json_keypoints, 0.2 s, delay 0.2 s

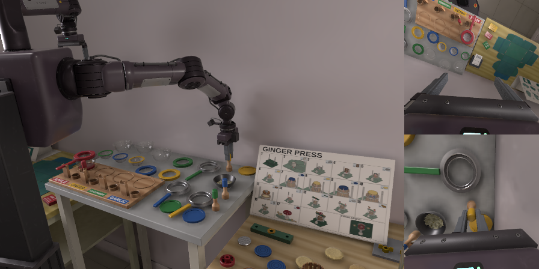R 521 -529 70, 1 0 -100, 95 -31 1, 19. L 567 184 496, 0 0 -100, 0 100 0, 110. Base. Camera -748 -776 636, 91 26 -33, 25 -97 -7
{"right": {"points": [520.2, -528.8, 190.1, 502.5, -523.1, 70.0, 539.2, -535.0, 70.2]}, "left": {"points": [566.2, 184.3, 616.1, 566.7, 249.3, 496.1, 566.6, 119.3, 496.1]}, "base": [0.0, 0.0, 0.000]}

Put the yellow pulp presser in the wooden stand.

{"right": {"points": [514.6, -512.8, 221.5, 501.9, -508.4, 101.5, 528.1, -517.2, 101.6]}, "left": {"points": [566.7, 184.0, 616.1, 567.2, 248.9, 496.0, 567.1, 118.9, 496.1]}, "base": [0.1, 0.0, 0.000]}
